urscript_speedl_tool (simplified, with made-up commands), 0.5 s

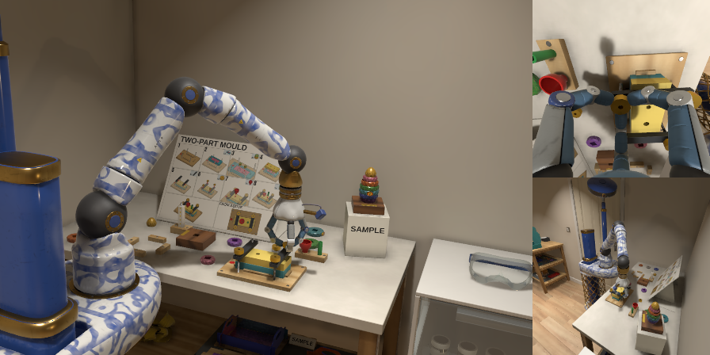R 83 640 1451, 0 100 0, -82 0 -58, 22, tips 0 -20 132, 16 8 132, -16 9 132. Base. Camera 708, 1 29 96, 100 -4 0

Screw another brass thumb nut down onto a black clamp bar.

speedl(in_tool([0.000, 0.000, 0.000, 0.00, 0.00, -1.10]), a=5)
rq_move(204)
set_thumb([0.000, -0.013, 0.003])
set_index([0.014, 0.008, 0.006])
set_middle([-0.014, 0.009, 0.007])
set_base([0.000, 0.000, 0.000])
